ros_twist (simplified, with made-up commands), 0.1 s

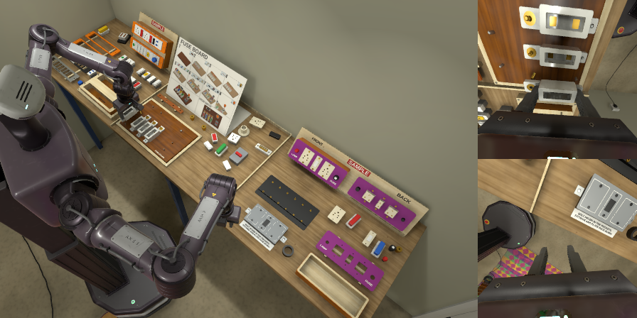R 423 -337 133, 0 1 -100, 71 -71 0, 37. L 358 405 69, -7 25 -97, -97 -26 0, 67. Base. Camera 215 -730 1270, 30 44 -85, 83 -56 0

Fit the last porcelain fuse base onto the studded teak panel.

right_twist: {linear: {x: 0.000, y: 0.000, z: 0.000}, angular: {x: 0.00, y: 0.00, z: 0.00}}
right_gripper: {position: 0.037}
left_twist: {linear: {x: 0.002, y: -0.011, z: -0.001}, angular: {x: 0.00, y: 0.02, z: -0.06}}
left_gripper: {position: 0.057}
cmd_vel: {linear: {x: 0.000, y: 0.000}, angular: {z: 0.00}}
